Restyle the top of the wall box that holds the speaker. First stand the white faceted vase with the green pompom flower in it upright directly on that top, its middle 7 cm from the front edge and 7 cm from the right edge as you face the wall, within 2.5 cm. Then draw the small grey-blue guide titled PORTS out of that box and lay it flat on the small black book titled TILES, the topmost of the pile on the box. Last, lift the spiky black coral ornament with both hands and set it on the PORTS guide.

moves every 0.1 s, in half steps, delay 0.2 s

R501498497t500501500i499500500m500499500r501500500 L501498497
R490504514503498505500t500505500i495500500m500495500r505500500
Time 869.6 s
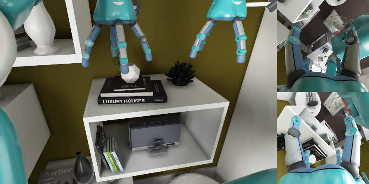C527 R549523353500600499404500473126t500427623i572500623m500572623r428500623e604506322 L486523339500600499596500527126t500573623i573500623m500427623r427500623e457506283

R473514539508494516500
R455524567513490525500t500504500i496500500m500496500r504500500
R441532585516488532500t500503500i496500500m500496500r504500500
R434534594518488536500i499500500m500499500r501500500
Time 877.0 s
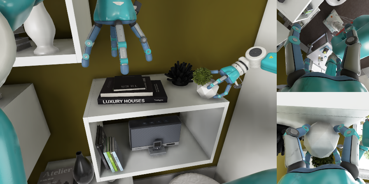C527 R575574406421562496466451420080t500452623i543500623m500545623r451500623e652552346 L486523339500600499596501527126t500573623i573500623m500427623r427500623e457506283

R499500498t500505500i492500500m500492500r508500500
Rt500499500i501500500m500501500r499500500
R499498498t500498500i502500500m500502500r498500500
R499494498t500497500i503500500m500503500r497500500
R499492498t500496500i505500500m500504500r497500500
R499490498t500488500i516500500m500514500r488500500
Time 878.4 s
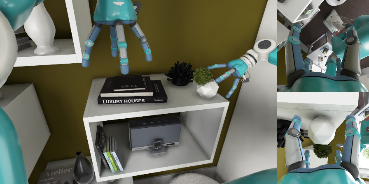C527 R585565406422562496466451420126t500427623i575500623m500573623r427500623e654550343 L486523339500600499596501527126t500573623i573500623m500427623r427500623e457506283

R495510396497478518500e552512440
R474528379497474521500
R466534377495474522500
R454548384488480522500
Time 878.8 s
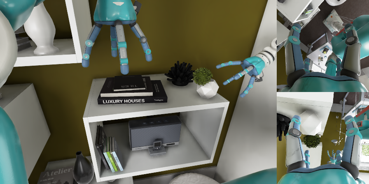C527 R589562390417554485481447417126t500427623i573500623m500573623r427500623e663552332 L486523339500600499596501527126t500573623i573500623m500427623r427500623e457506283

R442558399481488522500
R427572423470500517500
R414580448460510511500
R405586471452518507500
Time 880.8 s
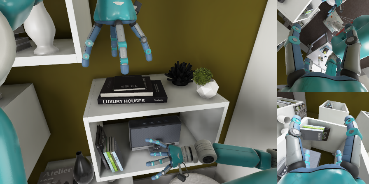C527 R506631362403525506485428568126t500427623i573500623m500573623r427500623e626632352 L486523339500600499596501527126t500573623i573500623m500427623r427500623e457506283

R454502517448520479500
R456502516449518480500
R459500514455516481500
R465502513463514486500
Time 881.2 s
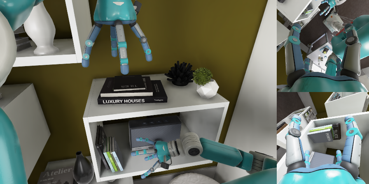C527 R496633366409542506488462592126t500427623i573500623m500573623r427500623e610633355 L486523339500600499596501527126t500573623i573500623m500427623r427500623e457506283

R473500510471512488500
R483500506480508491500
R488498503487506494500
R494498502
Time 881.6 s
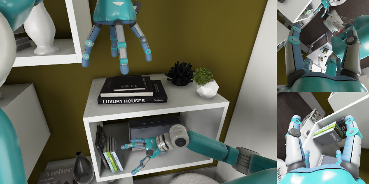C527 R489634368415552501494488599126t500427623i573500623m500573623r427500623e601631357 L486523339500600499596501527126t500573623i573500623m500427623r427500623e457506283

hold
R501498497500500500500
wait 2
Ri504500499r497500498
Ri510500495r489500494
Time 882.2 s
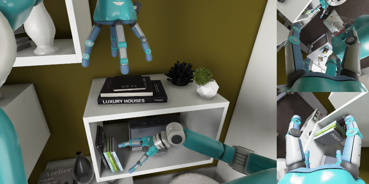C527 R487634369416554501496492600126t500427623i573500623m500573623r427500623e600630357 L486523339500600499596501527126t500573623i573500623m500427623r427500623e457506283

Ri518500490r485500491
Ri514500492r487500492
Ri511500492r489500493
Ri506500495r492500495
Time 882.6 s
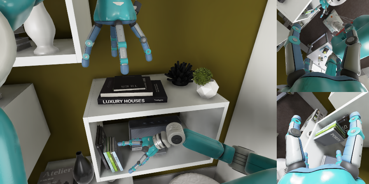C527 R487634369416554501496492600126t500427623i588500615m500573623r414500616e600630357 L486523339500600499596501527126t500573623i573500623m500427623r427500623e457506283

Ri505500495r494500495
Ri506500494r496500496
R498498504t500504500i505500496m500495500
R485502521498496497500t500505500
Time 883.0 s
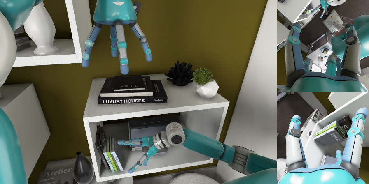C527 R487634369416554501496492600126t500427623i592500612m500573623r407500611e600630357 L486523339500600499596501527126t500573623i573500623m500427623r427500623e457506283

R470508538496492493500m500495500
R460512549496490491500m500497501
R460512552495490489500t500508502i499500501m500487503r498500498
R465510549495492489500t500501500i500500499m500497500r496500497
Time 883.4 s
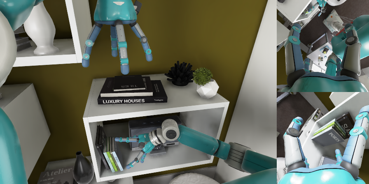C527 R482636376418558495491495599121t500432624i596500609m500567624r407500612e593626360 L486523339500600499596501527126t500573623i573500623m500427623r427500623e457506283

R468508542497492492500t500505501i499500501m500491501r498500498
R470508538498494494500t500497499i502500498m500506498
R473508532497494495500r497500497
R474508519497496495500
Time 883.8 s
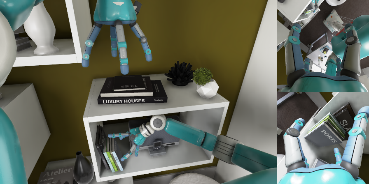C527 R475639385423562489484499599110t500436624i594500611m500560625r408500612e581618361 L486523339500600499596501527126t500573623i573500623m500427623r427500623e457506283

R475508506t500499499
R478508500
R482508497
R489504498
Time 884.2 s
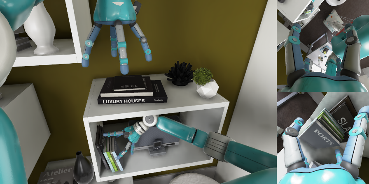C527 R469642388424564486482501598119t500433623i595500610m500566623r408500612e573614360 L486523339500600499596501527126t500573623i573500623m500427623r427500623e457506283

hold
R499498498
hold
hold
hold
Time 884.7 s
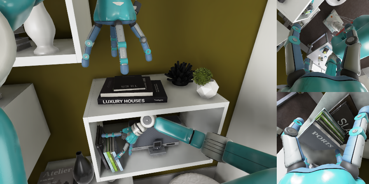C527 R468643388424564486483500598119t500433623i595500610m500566623r408500612e571614359 L486523339500600499596501527126t500573623i573500623m500427623r427500623e457506283

hold
R502496499
R502494496
R501494497
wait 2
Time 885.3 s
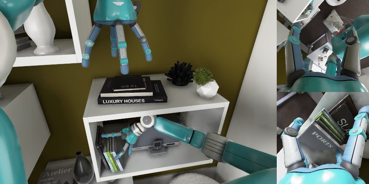C527 R468642388424564486482500598119t500433623i595500610m500566623r408500612e571614359 L486523339500600499596501527126t500573623i573500623m500427623r427500623e457506283

hold
R500498500t500510500i502500498m500492500
Rt500514500m500488500
R500498500m500489500
Rt500506500m500489500
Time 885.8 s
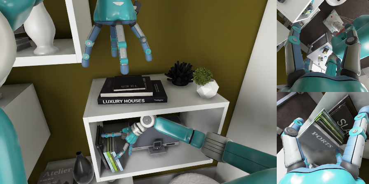C527 R468642388424564486483500598115t500436623i595500610m500564623r408500612e571614359 L486523339500600499596501527126t500573623i573500623m500427623r427500623e457506283

Rt500495501i502500498m500488500
Rt500502501i501500499m500487500r497500497
Rt500516501i498500501m500474498r499500499
Rt500530498i496500503m500466494r502500502
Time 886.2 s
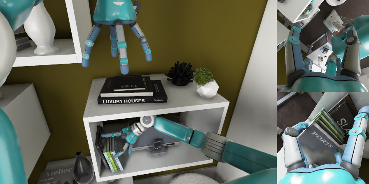C527 R467643388424564486482500598095t500442624i594500610m500551623r408500612e571614359 L486523339500600499596501527126t500573623i573500623m500427623r427500623e457506283

Ri495500504r504500503
Rt500533494i496500503m500461489r504500503
R501498497t500531494m500460489r504500503 L499498498502500499500t500496500i496500500m500504500r504500500
R505492492t500530495i498500501m500459489r504500502 L491500494508496495500t500488500i488500500m500512500r512500500
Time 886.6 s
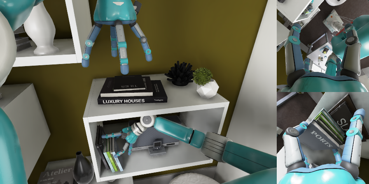C527 R468642388424564486482501598092t500445624i587500616m500550624r411500615e571614359 L486523339500600499596501527126t500573623i573500623m500427623r427500623e457506283

R512486485t500528496r502500502 L481504489520492490500t500488500i488500500m500512500r512500500
R517484468r502500501 L469510482530490483500t500490500i489500500m500511500r511500500
R521488448r504500502e546520509 L463514479538488478500t500494500i489500500m500511500r511500500e394516428
R526492429 L460516478541486476500t500495500i489500500m500511500r511500500e380536432
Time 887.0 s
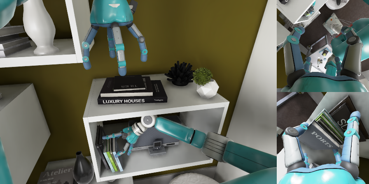C527 R469641386424564486483500598091t500446623i582500619m500551623r415500617e574616360 L483525338505600509595493531109t500561623i561500624m500439624r439500624e448505275

R531494418r504500502 L460518478543484475500t500495500i490500500m500510500r510500500e382552438
R535496414r504500502 L461520480541484476500t500494500i496500500m500504500r504500500e391562441
R535494411500498500500 L464518480540486477500t500493500i497500500m500503500r503500500e406568449
R534484412502492499500 L469514482535490480500t500501500i495500500m500505500r505500500e424566459
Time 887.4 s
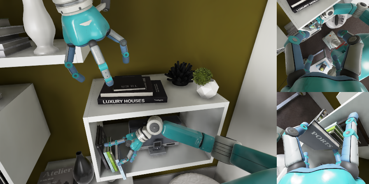C527 R475641371424564487483500599091t500446623i581500620m500551623r420500620e586622361 L475529335519590540588466534090t500554624i549500623m500451623r451500623e423515261

R530470417502484499500r503500501 L473512484528492484500t500492499i481500497m500519497r519500497e441558467
R523446421504466495500 L481508489520492490500t500497500i499500500m500501500r501500500e461544475
R521424425503452491500t500530495 L488506493513494491500t500493499i495500499m500505499r505500499e476530485
R517410427505444490500 L495502496507498496500t500501500i509500501m500491501r491500501
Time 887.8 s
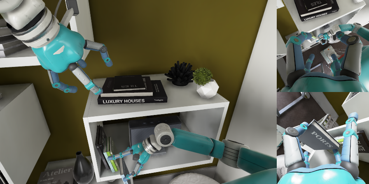C527 R482636353426565481475499597091t500446624i581500620m500551623r424500621e590622361 L468532332526574562579447530073t500547623i539500623m500461623r461500623e410528253

R516406428507442488500 Lt500501500
R516402435510442489500t500528496
R514400448513444487500
R510394467522448486500
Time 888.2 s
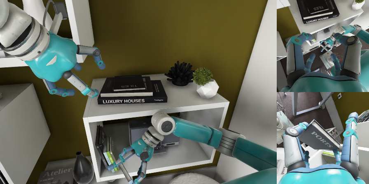C527 R486618337445572458438498578091t500446623i581500620m500551623r425500622e581607366 L467532332527571565577444529078t500546623i545500623m500455623r455500623e408530252

R509390487529452486500t500529495
R505390511536458486500
R504388528541462486500e456358476
R504388543546466487500e476334466
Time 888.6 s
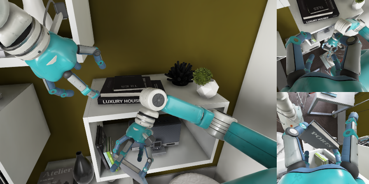C527 R489600332467582454415495553091t500446623i581500620m500551623r425500622e570589366 L467532332527571565577444529080t500546623i547500623m500453623r453500623e408530252

R502390551547470489500e490332452
R501386554548470490500e487346435
R501388554550470489500e481370419
R501392554551470491500e480392413
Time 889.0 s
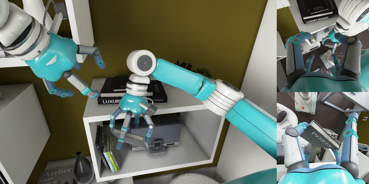C527 R490577341485596477404491526091t500446623i581500620m500551623r425500622e564556359 L467532332527571565577444529080t500546623i547500623m500453623r453500623e408529252

R502400558551470491500e478420417
R503416572552470493500e483442433
R505438585551472494500e493466459
R504464595548476498500e509486492
